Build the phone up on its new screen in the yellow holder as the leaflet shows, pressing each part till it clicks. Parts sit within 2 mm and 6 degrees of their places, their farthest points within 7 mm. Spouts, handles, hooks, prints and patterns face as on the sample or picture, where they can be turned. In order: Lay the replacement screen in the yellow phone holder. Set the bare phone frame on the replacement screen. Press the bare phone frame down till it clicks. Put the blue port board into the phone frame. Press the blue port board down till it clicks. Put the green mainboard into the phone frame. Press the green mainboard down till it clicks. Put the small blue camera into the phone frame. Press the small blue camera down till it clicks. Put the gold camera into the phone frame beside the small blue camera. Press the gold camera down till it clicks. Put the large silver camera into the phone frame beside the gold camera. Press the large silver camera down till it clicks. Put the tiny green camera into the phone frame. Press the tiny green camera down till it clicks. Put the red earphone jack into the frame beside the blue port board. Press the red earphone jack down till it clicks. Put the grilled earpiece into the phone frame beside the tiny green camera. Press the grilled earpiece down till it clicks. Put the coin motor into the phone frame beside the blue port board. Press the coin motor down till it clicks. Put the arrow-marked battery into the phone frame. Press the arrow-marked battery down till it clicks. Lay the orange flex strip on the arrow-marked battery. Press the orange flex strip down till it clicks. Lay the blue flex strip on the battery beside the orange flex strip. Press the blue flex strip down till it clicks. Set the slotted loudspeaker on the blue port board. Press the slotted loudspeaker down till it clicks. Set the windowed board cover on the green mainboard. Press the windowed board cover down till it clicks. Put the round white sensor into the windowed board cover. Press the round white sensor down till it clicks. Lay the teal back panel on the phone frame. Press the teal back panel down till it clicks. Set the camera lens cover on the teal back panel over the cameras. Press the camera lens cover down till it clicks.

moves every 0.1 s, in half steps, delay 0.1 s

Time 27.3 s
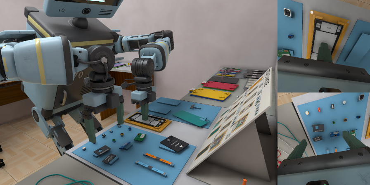C518 R470569365500600500557500582110e398510338 L499584416500600499557500582000e528510485

hold
hold
R512506503490500488460 L500494500
R526518511479500474460 L502486501
R541540520470502461460 L514480507
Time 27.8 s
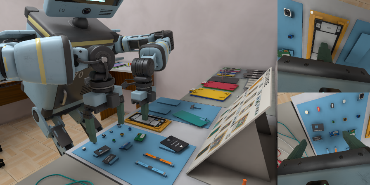C518 R471569366504600497557501582109e398510338 L499584416500600500557500582000e528510485

R552556525465502454460e530522508 L530480517500500500540
R543552521468500460467e527520504 L548482526500500500540
R522538511478500472500e516520503 L565482532500500500540e518484549
R506522505490500484500 L575482537500500500540
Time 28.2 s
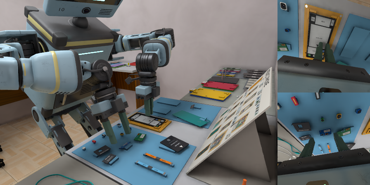C518 R480579370531591473558504581052e403514339 L505580419500600499557501582016e530508490

L582478538500500500540
L585484544502500501540
L585482544500500500540
L585484544500500500526
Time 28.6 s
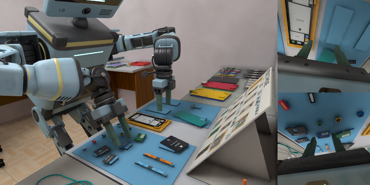C518 R481582370538587469558504581048e403516339 L525575429500600500557501582081e535506505

L584486541
L588488543
R500502500 L586490542e504496538
L577492538e502492528
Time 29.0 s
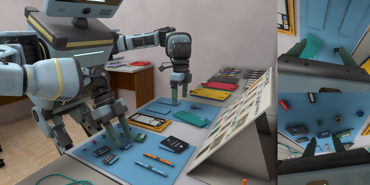C518 R481581370538587469558504581048e403516339 L544572438499600499557501582099e537506515

L568494533
L546502525
L529506514
L513506506
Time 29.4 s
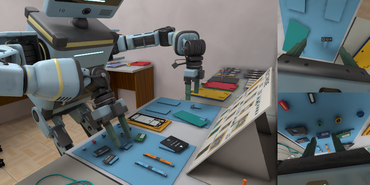C518 R481582370537588469558504581048e403517339 L556571445499600499557501582099e537506518

L504502502
hold
hold
R502508496500500496500
R505514494499500493500
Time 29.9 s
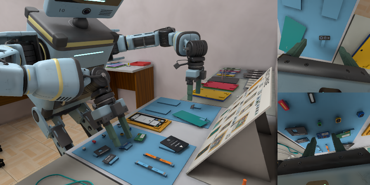C518 R481582370538587469558503581048e403517339 L558572445500600499557501582099e537506518

R505516494
R504512495499500497500
R504506497
hold
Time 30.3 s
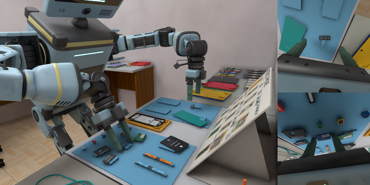C518 R482585369541586469558502581048e402519339 L558572445500600499557501582099e537506518

hold
R501502498500500500488
hold
hold
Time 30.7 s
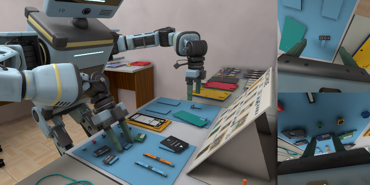C518 R482585369541586469558502581039e402519339 L557572445500600499557501582099e537506518

R500502500
hold
R500502500500502500496
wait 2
R500492500
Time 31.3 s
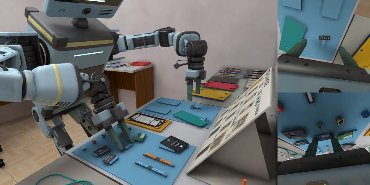C518 R482585369541586469559502581039e402519339 L557572445500600499557501582099e537506518

R501482503
R503480517503498504500
R506484534506498510500
R509488554509500513500e550486516
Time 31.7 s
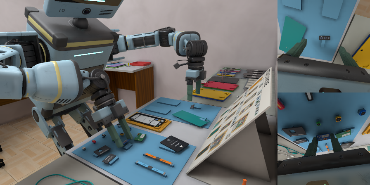C518 R482582370540586470558501581039e403518339 L557572445500600499557501582099e537506518

R510490570512500517500e563486522
R511494583514500520500e571490528
R512496590514500520500e576498535
R513496591514500520500e575502539
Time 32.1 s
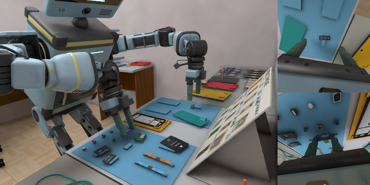C518 R485580387527594479558501581039e420515346 L557572445500600500557501582099e537506518

R512498593516500521500e571504541
R512498593516500521500e566508543
R512502588514500520500e565510550
R511506581515500519500e557510548
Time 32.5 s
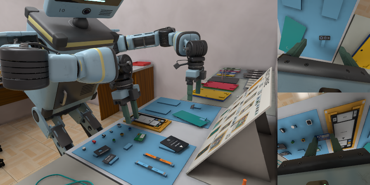C518 R488579405514598488558501581039e431516353 L557572445500600500557501582099e537506518

R510508570513500515500e541518538
R508508548510498512500e530516530
R504510529507498508500
hold
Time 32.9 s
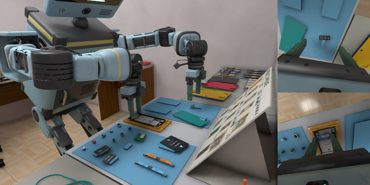C518 R490581420501600498557501582039e442520362 L558572445500600499557501582099e537506518

R501502503
R500500500
hold
hold
hold
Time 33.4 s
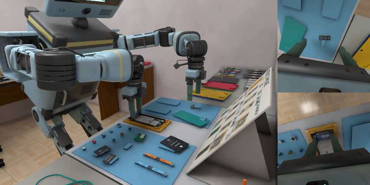C518 R490582421501600499557500582039e442520362 L557572445500600499557501582099e537506518

R498504499498502499500
R498508499
R498508499
R498506499
hold
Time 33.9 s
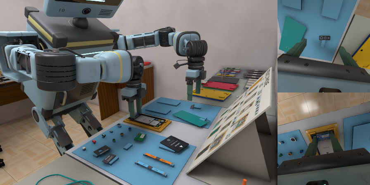C518 R490583421501600498558501581039e442520362 L557572445500600499557501582099e537506518

R500500500500500500510
R500500500500500500504
hold
hold
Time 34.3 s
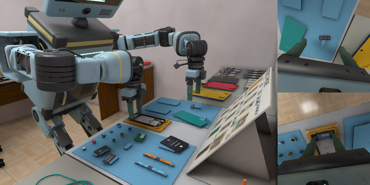C518 R490583421501600498558501581043e442521362 L557572445500600499557501582099e537506518

hold
hold
R502496501
R500494500500500500460
R497496501500500500460
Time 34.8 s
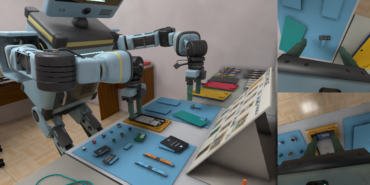C518 R490583421501600498558501581039e442520362 L558572445500600499557501582099e537506518

R494498504500500500461
R496500503
R499502502
R500508500
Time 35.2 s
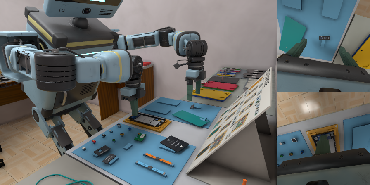C518 R489583422501600498558501581000e442520362 L557572445500600499557501582099e537506518

R500512500
hold
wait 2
R498514499
R496524498
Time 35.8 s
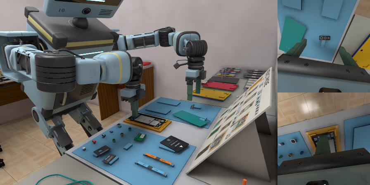C518 R489584422501600498558501581000e442521362 L557572445500600499557501582099e537506518

R494534499
R492542498
R492542498
R492540498
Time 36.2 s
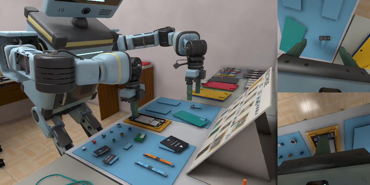C518 R489584422503600498558500581000e441522362 L557572445500600499557501582099e537506518

R496524498
R498508499
R500506500
hold
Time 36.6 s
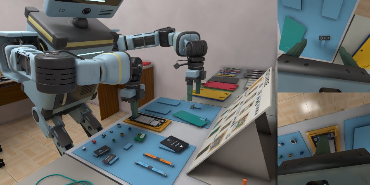C518 R489584422501600498558500581000e442522362 L558572445500600500557501582099e537506518

hold
hold
R498494499
R499484497500502500500e499484497
R502480487500514500500
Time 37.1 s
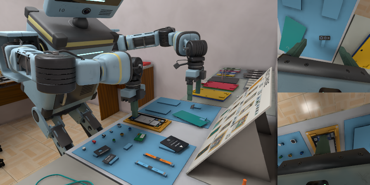C518 R489584421501600498558501581000e442522362 L557572445500600499557501582099e537506518

R503484475500526500538
R506490456500540500500
R508492444500550500500
R507494435500558500500
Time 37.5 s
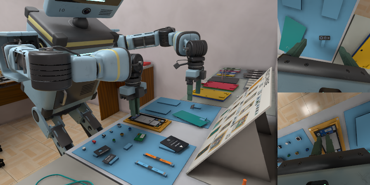C518 R490580414501600498575500566028e437519358 L558572445500600499557501582099e537506518

R508496428500562500500e468494473
R509498427502564501500e467492473
R510500425502566501500
R509504427499566502500
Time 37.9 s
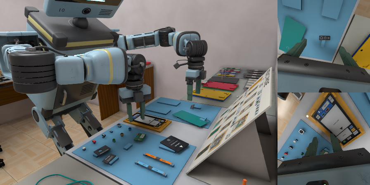C518 R491579399500600499597500524038e430518352 L557572445500600499557501582099e537506518

R508504428500564500500
R507506435500558500500
R507508445500550500500
R506510465500538500500
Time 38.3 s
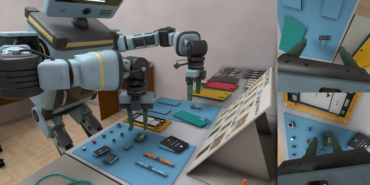C518 R493580384500600499598500478038e425520349 L557572445500600499557501582099e537506518

R503510481498526499500e495498497
R502506492498512499500
hold
R500502500
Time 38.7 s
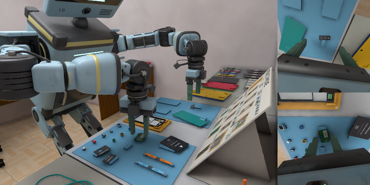C518 R493581380500600499593499462038e424520348 L557572445500600499557501582099e537506518

hold
hold
R500508500
R502516501
R502516501
